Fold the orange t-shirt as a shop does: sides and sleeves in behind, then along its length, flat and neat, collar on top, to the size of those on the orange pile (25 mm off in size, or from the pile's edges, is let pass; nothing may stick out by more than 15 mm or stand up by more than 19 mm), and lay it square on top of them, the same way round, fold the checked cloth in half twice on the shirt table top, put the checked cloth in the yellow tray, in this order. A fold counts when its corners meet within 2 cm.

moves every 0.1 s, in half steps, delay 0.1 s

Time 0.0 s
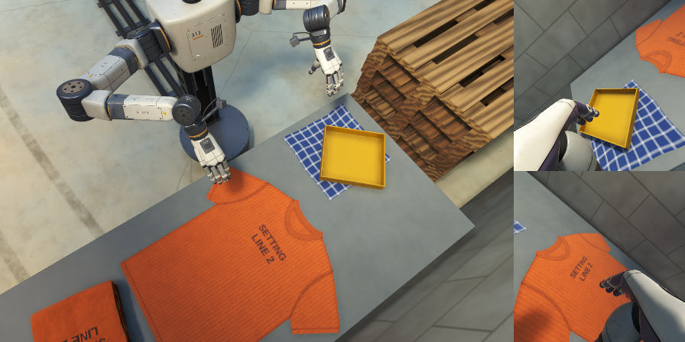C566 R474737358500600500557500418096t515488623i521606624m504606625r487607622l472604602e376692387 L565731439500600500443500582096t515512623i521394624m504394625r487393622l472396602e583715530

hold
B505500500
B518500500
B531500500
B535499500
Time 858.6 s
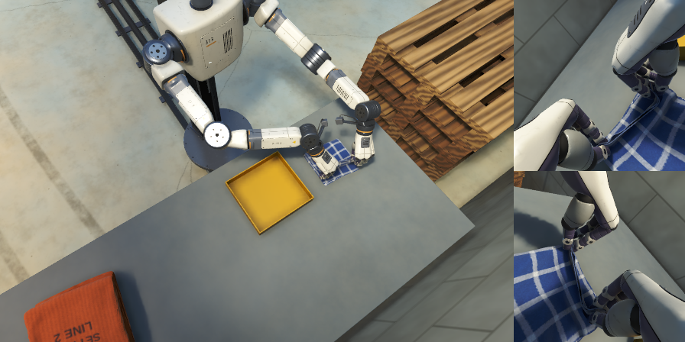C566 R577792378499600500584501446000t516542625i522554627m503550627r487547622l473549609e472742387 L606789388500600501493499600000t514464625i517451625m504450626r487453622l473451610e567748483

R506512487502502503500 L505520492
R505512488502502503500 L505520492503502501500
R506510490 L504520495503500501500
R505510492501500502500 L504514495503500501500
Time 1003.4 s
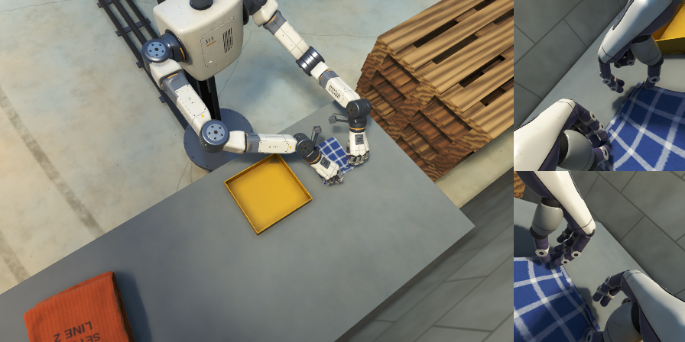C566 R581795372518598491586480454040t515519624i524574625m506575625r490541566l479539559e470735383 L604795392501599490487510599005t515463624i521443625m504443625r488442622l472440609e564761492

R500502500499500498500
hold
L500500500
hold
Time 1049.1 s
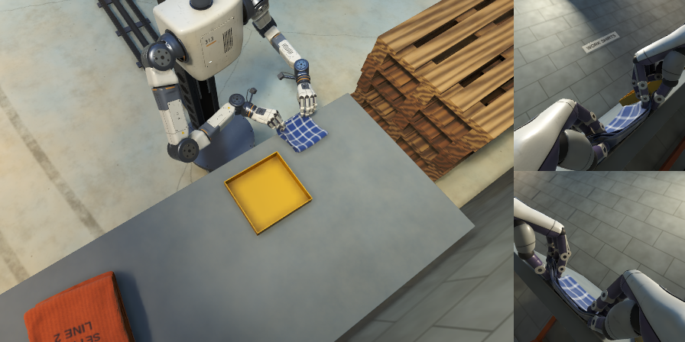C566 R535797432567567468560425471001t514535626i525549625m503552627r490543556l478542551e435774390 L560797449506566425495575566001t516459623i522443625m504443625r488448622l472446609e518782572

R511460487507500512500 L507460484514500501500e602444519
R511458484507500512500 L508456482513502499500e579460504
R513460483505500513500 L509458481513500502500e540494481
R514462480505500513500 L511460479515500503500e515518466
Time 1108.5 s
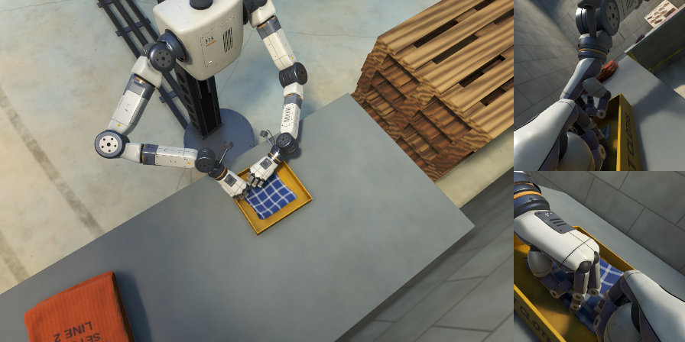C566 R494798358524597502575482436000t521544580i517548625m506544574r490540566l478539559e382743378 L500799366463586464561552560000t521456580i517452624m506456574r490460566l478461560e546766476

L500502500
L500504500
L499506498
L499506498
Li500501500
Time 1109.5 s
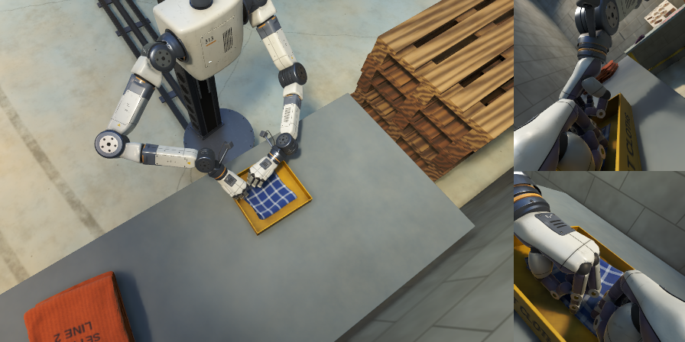C566 R494798358525597502575482436000t521544580i517548625m506544574r490540566l478539559e382743378 L500799366463585464561552560000t521456580i517453624m506456574r490460566l478461560e545767476

R495502496
R494500494
R493500492
R494502494 Li500499500
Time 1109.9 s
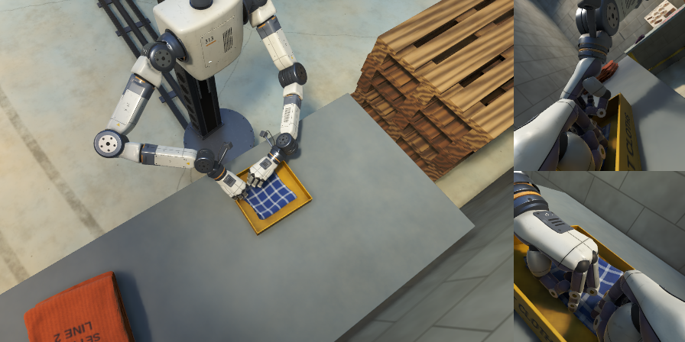C566 R493798357525597502575482436000t521544580i517548625m506544574r490540566l478539559e381742378 L500799366463585464561552560000t521456580i517453624m506456574r490460566l478461560e545767476

R497502495
hold
Li500501500
L500506500i500503499
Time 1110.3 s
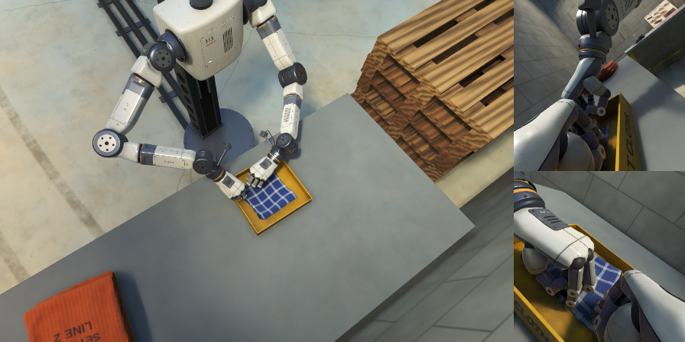C566 R493798356524597502575482436000t521544580i517548625m506544574r490540566l478539559e381741378 L500799366463585464561552560000t521456580i517452624m506456574r490460566l478461560e545767476

hold
Li500501499
Li500502499
R500500500 Li500503499
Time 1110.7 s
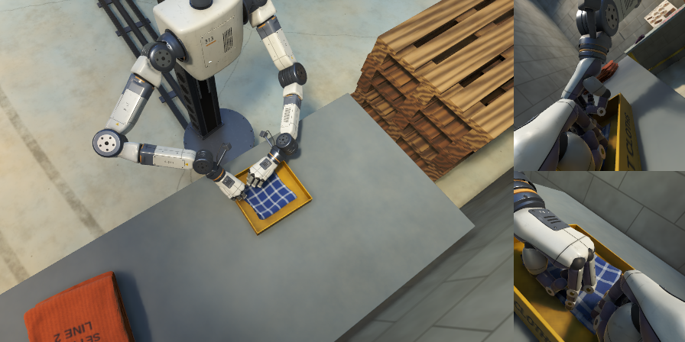C566 R493798356524597502575482436000t521544580i517548625m506544574r490540566l478539559e381741378 L500799366463585464561552560000t521456580i517452624m506456574r490460566l478461560e545767476

R500498500i500501500 L502502499i501504498
R500494500 L502500499i501505498
R500492500 L500498500i501506498
R500490500i500502501 L501494502i501505498
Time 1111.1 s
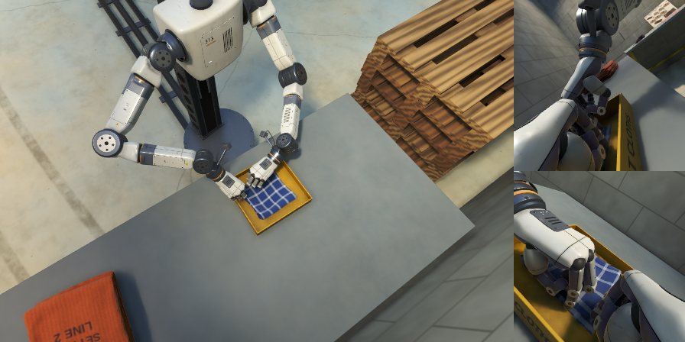C566 R493798356524597502575482436000t521544580i518546624m506544574r490540566l478539559e381741378 L500799365463586464561552560000t521456580i518455623m506456574r490460566l478461560e545766476

R500488500i500502501 L501490502i501505498
R499488498 L500488500
R499490498 L499490498i499495502
R500492500 L499492498i498493503
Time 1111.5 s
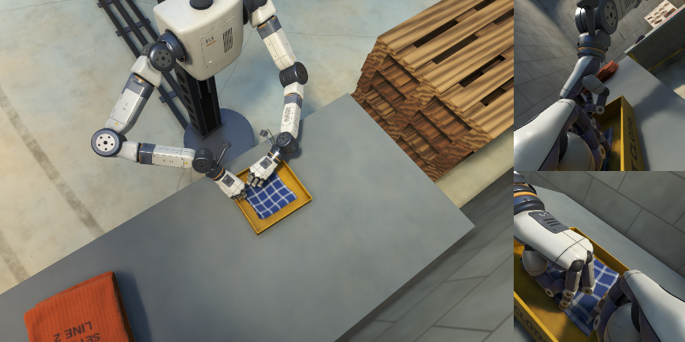C566 R492795356524597502575482436000t521544580i518548625m506544574r490540566l478539559e380740378 L500797366463586464561552560000t521456580i519460621m506456574r490460566l478461560e546766476

Li498493503
R500498500
hold
hold
hold
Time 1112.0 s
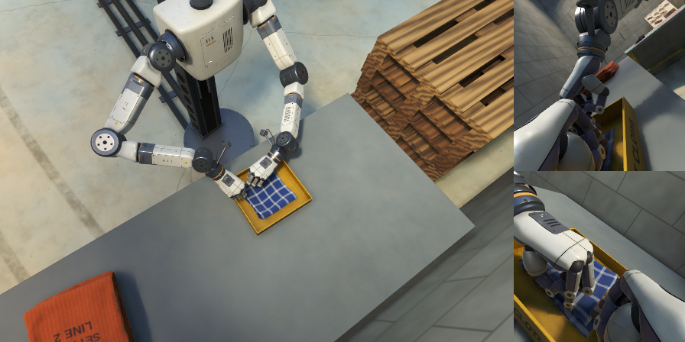C566 R492795356524597502575482436000t521544580i518548625m506544574r490540566l478539559e380740378 L500797366463586464561552560000t521456580i517452625m506456574r490460566l478461560e546766476

R501492497498496501500 L503490501503496498500
R501482495498492504500 L504478502504492495500
R503470489497488506500 L506464503507486491500
R504464484495486508500 L508460505511482491500
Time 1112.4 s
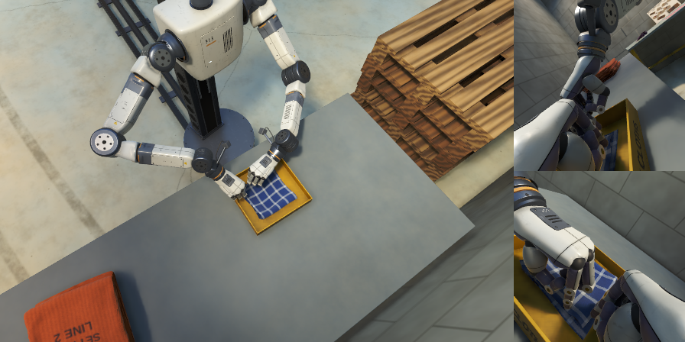C566 R493792355523597502577483439000t521544580i518548625m506544574r490540566l478539559e380739377 L501794366466587465560549563000t521456580i517452625m506456574r490460566l478461560e548764476

R506460478493480509500 L511454507513474490500
R506462478493476509500 L513456511515470491500e548446502
R508470479495474508500 L518464515515466494500
R508478479496472505500 L522474517513464495500
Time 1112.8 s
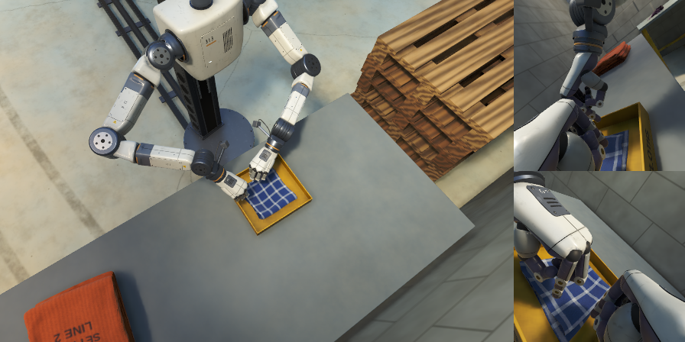C566 R493785351517599500586485452000t521544580i518548625m506544574r490540566l478539559e382735375 L503785368478592468550539578000t521456580i517452625m506456574r490460566l478461560e557755476

R509486481495472503500 L526486520512462497500
R508492482497472502500 L527490519511462498500
R508496482497472502500 L528496520511462498500
R508498482497472502500 L528498520511462498500
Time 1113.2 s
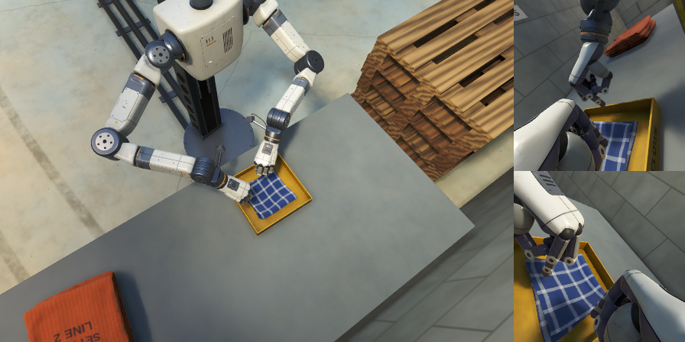C566 R495782347515599501594486470000t521544580i518548625m506544574r490540566l478539559e385733373 L509782372488595471528531591000t521456580i517452625m506456574r490460566l478461560e561754479

R509500483497472502500 L530498519511462498500
R508500482498472501500 L528498520511462498500
R508500482498474501500 L528498520511462498500
R508498482497474502500 L528498520511462498500
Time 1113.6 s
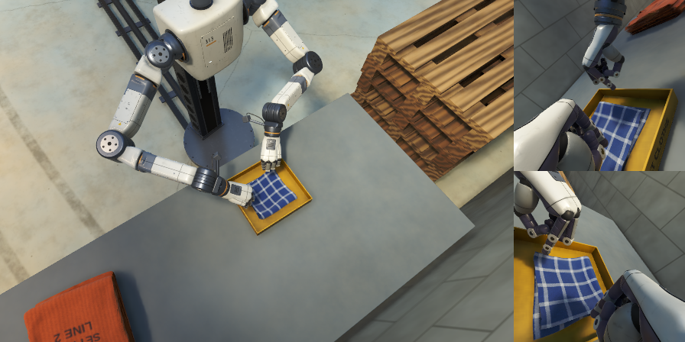C566 R497782344513599502599487489000t521544580i518548625m506544574r490540566l478539559e389734372 L515782376496597476503524597000t521456580i517452625m506456574r490460566l478461560e560757482

R508498482497472502500 L529500522511464498500
R509498483497472502500 L528498520511464498500e497498495
R507500484497476502500 L525498518508468498500
R505500485499482503500 L520498514508474498500
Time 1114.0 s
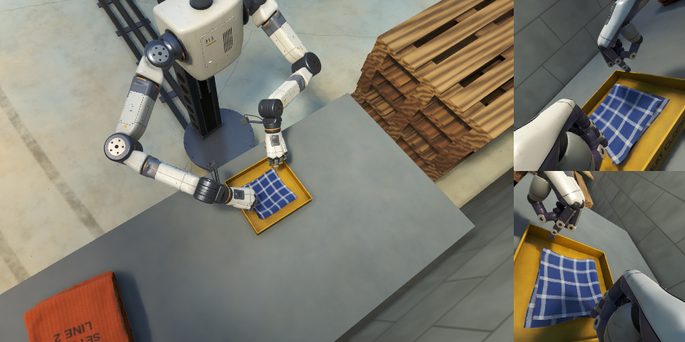C566 R498782340512599502599488508000t521544580i518548625m506544574r490540566l478539559e395736370 L522782381502598483478517596000t521456580i517452625m506456574r490460566l478461560e559759482

R504500491499486503500 L513500511506480499500
R503500494498490501500 L511498507504486500500
R502500496 L508500505502492499500
R502500499500498500500
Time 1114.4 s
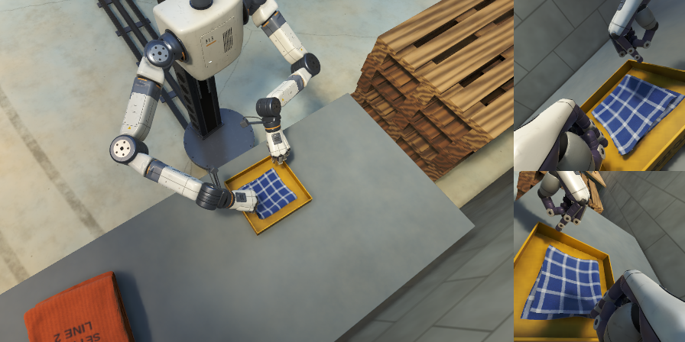C566 R499782338510599502598489518000t521544580i518548625m506544574r490540566l478539559e399737369 L524781383504599486466514593000t521456580i517452625m506456574r490460566l478461560e558759481

R500500500 L500500500
hold
hold
hold
R499500505500504500500 L503504501
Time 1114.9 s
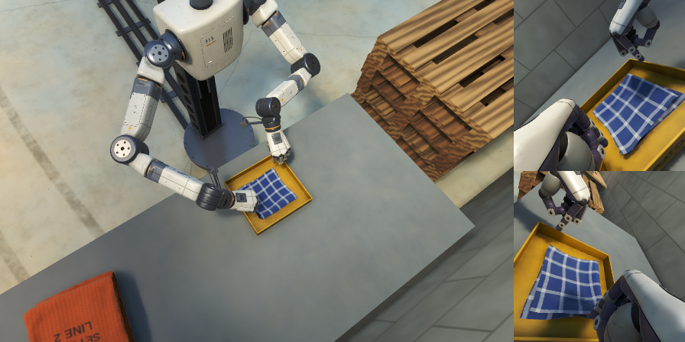C566 R499782338510599502598489518000t521544580i518548625m506544574r490540566l478539559e400737369 L525781383505599486465515593000t521456580i517452625m506456574r490460566l478461560e558758481

R495502512499508498500 L504506500
R491506519501512497500 L506510499
R486508524500516496500 L506512499
R484510532500520496500e453486511 L509514499
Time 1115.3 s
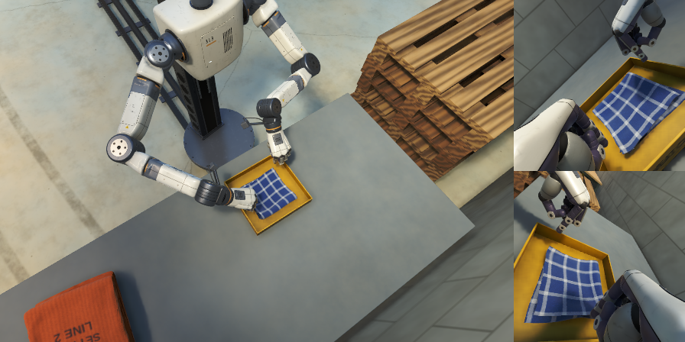C566 R498782341512599502599488512000t521544580i518548625m506544574r490540566l478539559e397737370 L526783383505599486465515593000t521456580i517452625m506456574r490460566l478461560e558759481

R483510538499524494500 L512516500
R483510542499526494500 L513518499497500499500
R483510542500524493500 L513520499
R483512542501524495500 L513520499
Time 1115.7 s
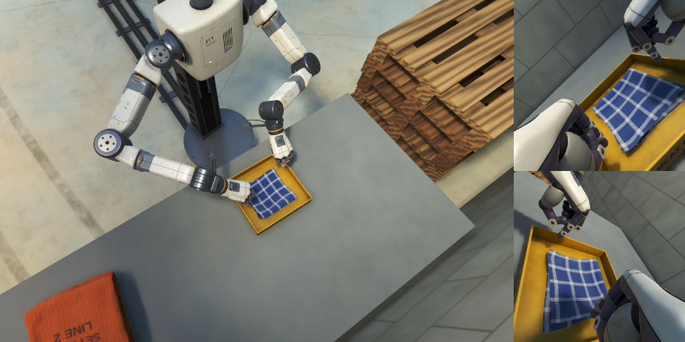C566 R495784349516599498599484495000t521544580i518548625m506544574r490540566l478539559e387734372 L528786383505599485465516592000t521456580i517452625m506456574r490460566l478461560e558760483

R484514540501524495500 L513520499
R486518539500524496500 L512522497497500499500
R486524536500520496500 L511526498
R490532527500514496500 L506530499
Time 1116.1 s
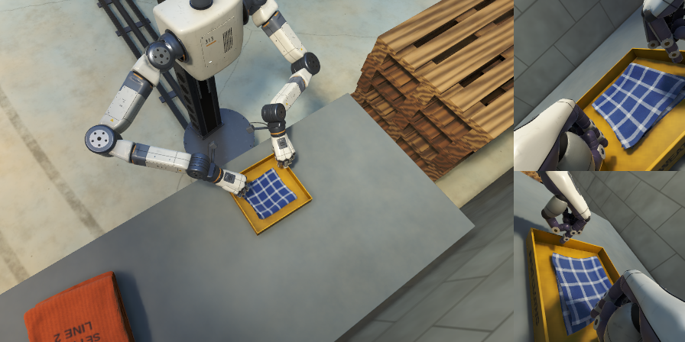C566 R492787356519598495596481479000t521544580i518548625m506544574r490540566l478539559e379732376 L531790382506599484465517592000t521456580i517452625m506456574r490460566l478461560e559762485

R492538518501508497500 L503532501e500506507
R496538509 L500530500
R499534505500502500500 L500524500
R499526503 L500518500
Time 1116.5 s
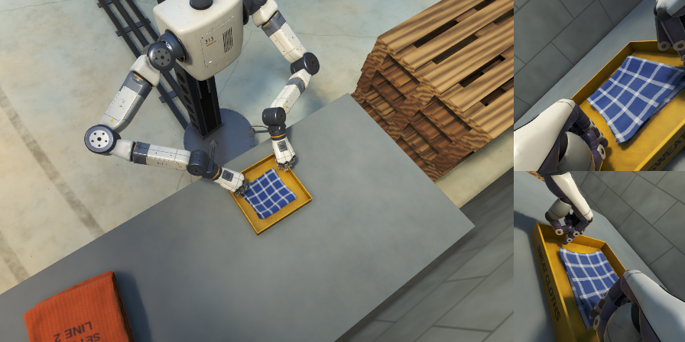C566 R490795360520598495594479474000t521544580i518548625m506544574r490540566l478539559e377734377 L531797382506599484465517592000t521456580i517452625m506456574r490460566l478461560e558763487

R499518503 L500512500
L500508500
hold
hold
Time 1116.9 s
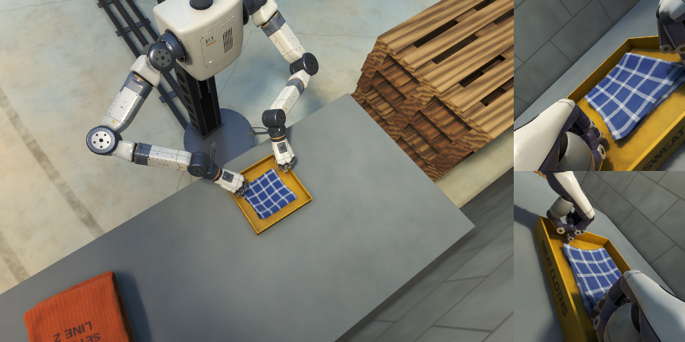C566 R490798360520598494594479474000t521544580i518548625m506544574r490540566l478539559e378736378 L531799382506599484465517592000t521456580i517452625m506456574r490460566l478461560e558764487

hold
R500502500
R502504499
hold
R500504500
R500504500
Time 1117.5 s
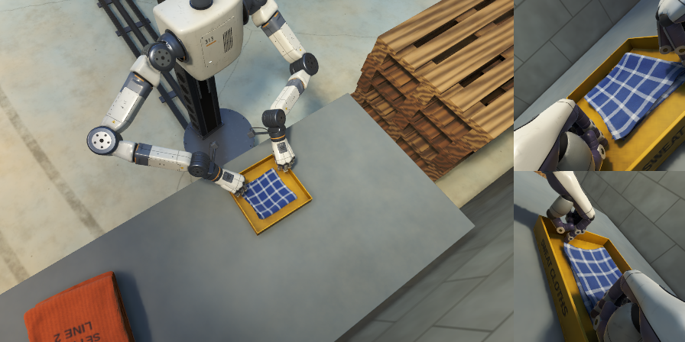C566 R490798360520598494594479474000t521544580i518548625m506544574r490540566l478539559e378737378 L531799382506599484465517592000t521456580i517452625m506456574r490460566l478461560e558765487

R500504500
hold
R500504500
Ri499500500
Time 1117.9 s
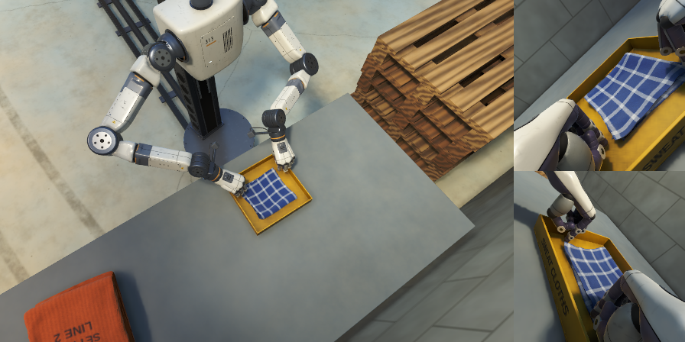C566 R490799360520598494594479474000t521544580i518548625m506544574r490540566l478539559e378737378 L531799382506599484465517592000t521456580i517452625m506456574r490460566l478461560e558764487

R500500500
hold
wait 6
L499500498
L495500496
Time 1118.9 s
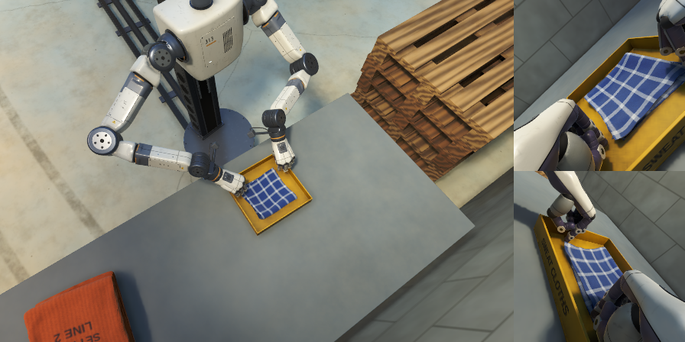C566 R490799360520598494594479474000t521544580i517548625m506544574r490540566l478539559e378737378 L531799382506599484465517592000t521456580i517452625m506456574r490460566l478461560e558764487

L494500494
L491500493
L491500493
L491500493
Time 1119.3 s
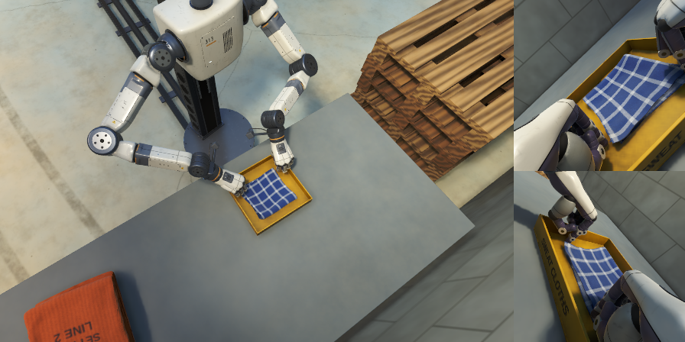C566 R490799360520598494594479474000t521544580i517548625m506544574r490540566l478539559e378737378 L530799381506599484465517592000t521456580i517452625m506456574r490460566l478461560e557765486

L494502494
L495502496
L496502498
hold
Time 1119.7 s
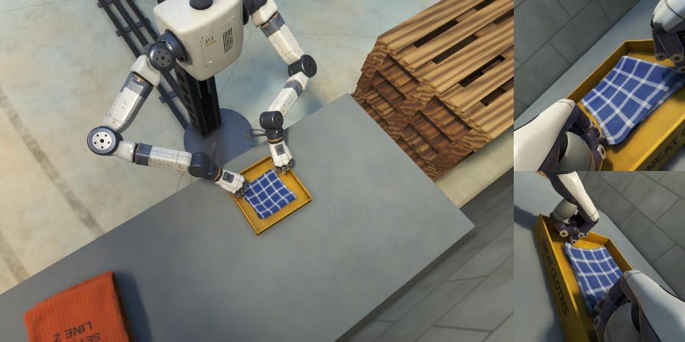C566 R490799360520598494594479474000t521544580i517548625m506544574r490540566l478539559e378737378 L529799380506599484465517592000t521456580i517452625m506456574r490460566l478461560e556765485

L499500498
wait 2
L504500502
L508498505
R500496500 L511496510
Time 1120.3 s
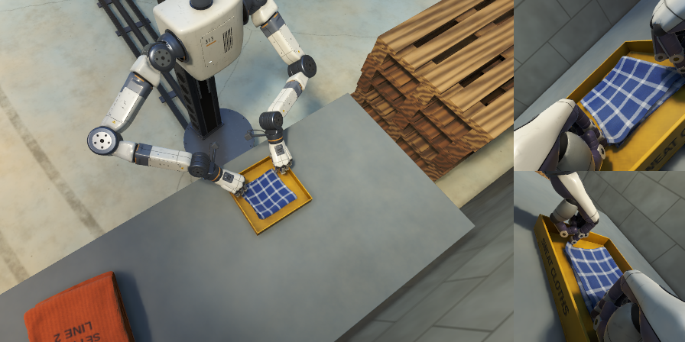C566 R490799360520598494594479474000t521544580i517548625m506544574r490540566l478539559e378737378 L529799380506599484465517592000t521456580i517452625m506456574r490460566l478461560e556765485

R500490500i500501500 L512492509
R499480498 L510484508
R500472500i500501500 L505476504
R500468500i500502501 L500472504
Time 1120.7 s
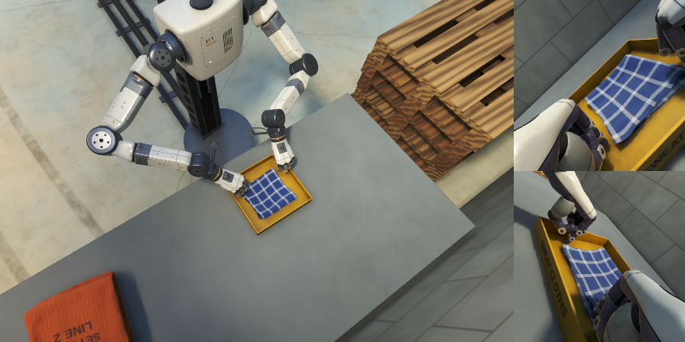C566 R490797360520598494594479474000t521544580i517546624m506544574r490540566l478539559e378736378 L531797382506599484465517592000t521456580i517452625m506456574r490460566l478461560e557764486

R501468497500498500500i500502501 L498472504
R503470489501496502500 L494474501
R506474483501492502500 L491474501
R507478477502490503500 L488476500503500501500
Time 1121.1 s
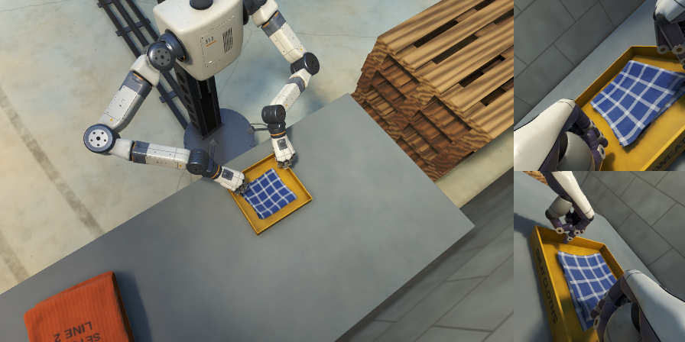C566 R490790359520598495595480475000t521544580i518548625m506544574r490540566l478539559e377733377 L530792383506599484465517592000t521456580i517452625m506456574r490460566l478461560e558763486

R508482474500488504500 L488478500
R510482473500488504500 L487480501
R508484474500488504500 L488480503e503488489
R510482473502488503500 L488480503503500501500
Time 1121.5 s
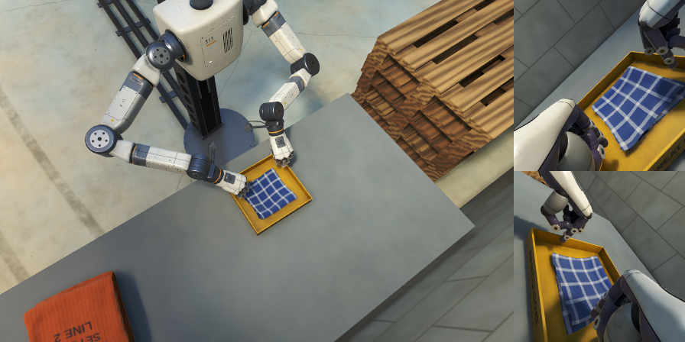C566 R492787355517598497597482482000t521544580i518548625m506544574r490540566l478539559e380732375 L528787383505599485465516592000t521456580i517452625m506456574r490460566l478461560e558761484

R508482474502488503500 L489480502
R506484475499490503500 L488482500
R507488480499490503500 L490484499
R505490485 L493488500
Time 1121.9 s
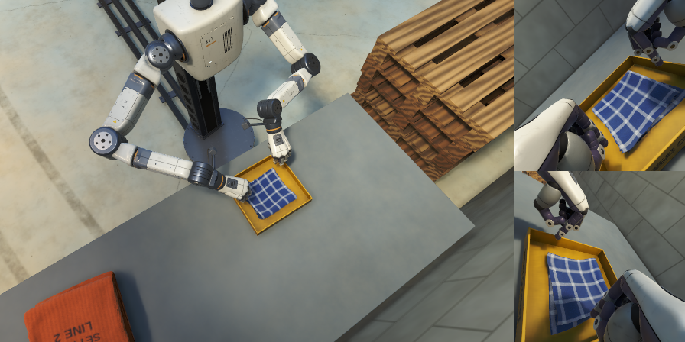C566 R494783349515599499598485490000t521544580i518548625m506544574r490540566l478539559e384733373 L526783383505599486465514593000t521456580i517452625m506456574r490460566l478461560e558759481

R503492489501496502500 L496492500
R501498495 L498496501
R502500499500498500500
hold
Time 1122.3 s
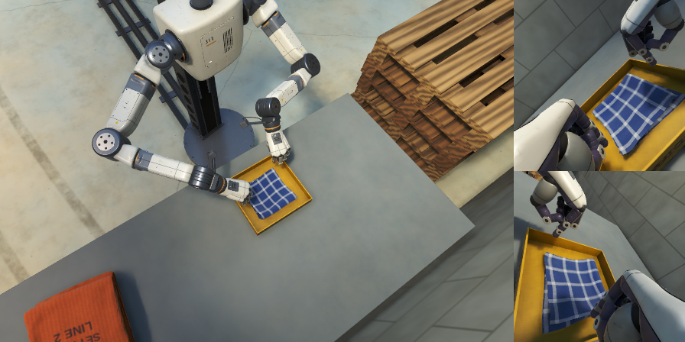C566 R494782347514599500599486494000t521544580i518548625m506544574r490540566l478539559e386733372 L524781383505599486465515593000t521456580i517452625m506456574r490460566l478461560e558759480

hold
R501500495499496503500 L498500501503498501500
R502500487499490503500 L496500505
R506500478499484503500 L491500505504496502500
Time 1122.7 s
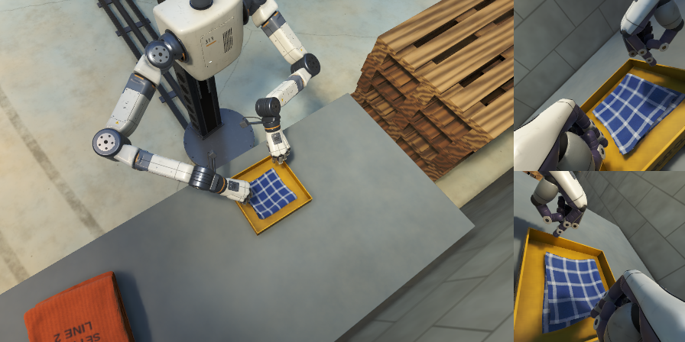C566 R494782347514599499599486495000t521544580i518548625m506544574r490540566l478539559e387733372 L524781383505599487465514593000t521456580i517452625m506456574r490460566l478461560e558759480

R505500474499478505500 L489502509504492502500
R509500469497472506500 L486500511506490503500
R511500463498468508500 L482500513506488503500
R512498461498466508500 L480500514506488503500
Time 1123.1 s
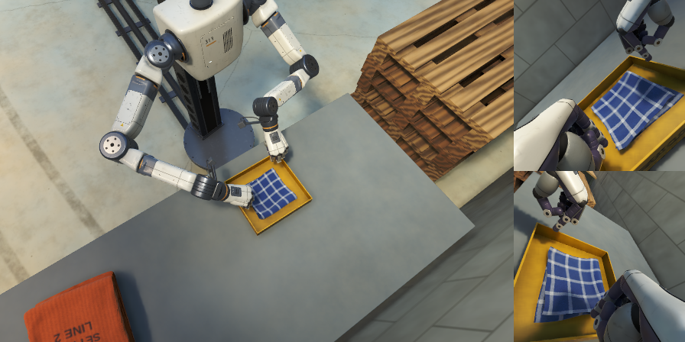C566 R495782342510599500599490510000t521544580i518548625m506544574r490540566l478539559e393735370 L522782385504599490460511591000t521456580i517452625m506456574r490460566l478461560e556759479

R511500459498464508500 L480500514508488502500
R511500459498464508500 L482500513509488504500
R512500461498464508500 L482500513508488505500
R510498466498468508500 L484500512506490503500
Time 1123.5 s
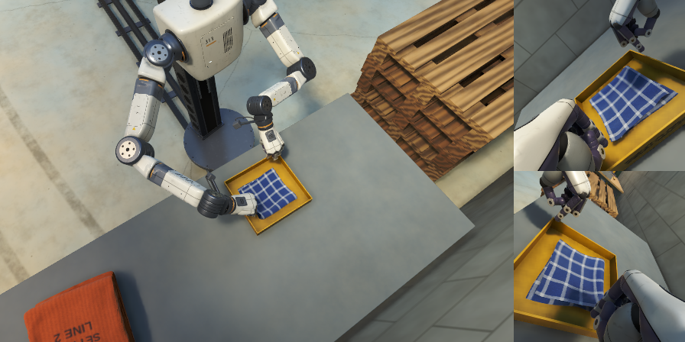C566 R498782334505600501594495534000t521544580i518548625m506544574r490540566l478539559e407737367 L518781388502600496452505588000t521456580i517452625m506456574r490460566l478461560e553760476

R510500473497474506500 L487500510505492501500
R506500478498482504500 L491500508505494501500
R503500485499486503500 L491502505504496502500
R502498492499492503500 L495500503
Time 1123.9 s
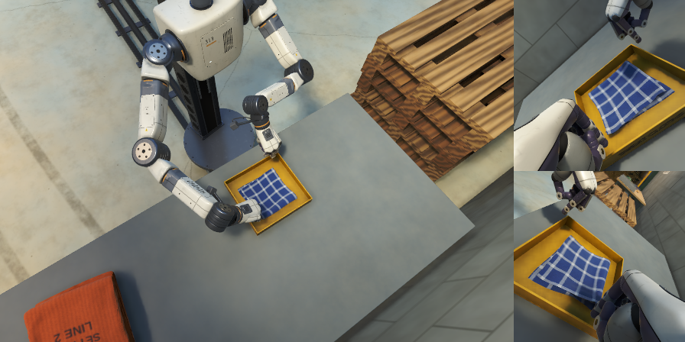C566 R499782328501600500586499551000t521544580i518548625m506544574r490540566l478539559e420735366 L516782390500600500447501585000t521456580i517452625m506456574r490460566l478461560e551760474

hold
R500500500
hold
hold
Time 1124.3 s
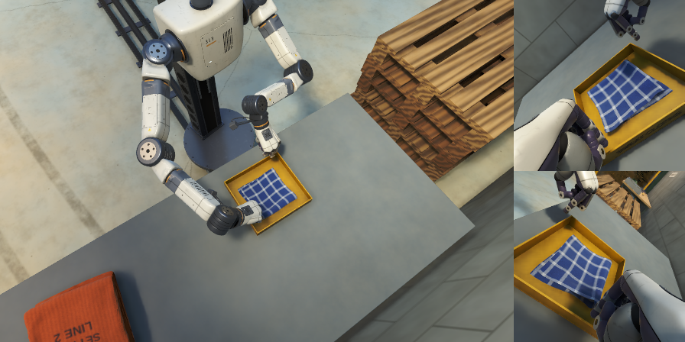C566 R500781327500600500584500555000t521544580i518548625m506544574r490540566l478539559e423734365 L515782391500600500446499584000t521456580i517452625m506456574r490460566l478461560e550761474

hold
Li500499500
Lt500499508i499491502m500500504r500500501
Lt498508529i499472505m499497521r500502513l500502505
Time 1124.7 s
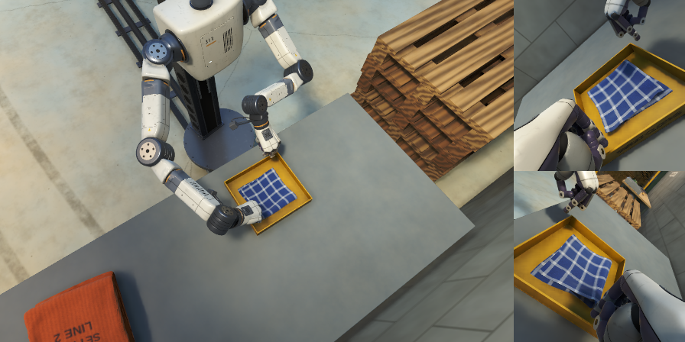C566 R499782327500600500584500554000t521544580i518548625m506544574r490540566l478539559e423734366 L515782391500600500446499584000t521456581i517452624m506456574r490460566l478461560e550761474

Lt495532542i501458503m498475542r499490539l500499526
Lt495551534i503454498m498452544r498453554l497475546
Lt496546517i504469496m499442530r498435542l493441539
Lt498529502i504482496m500459510r499450519l492439518
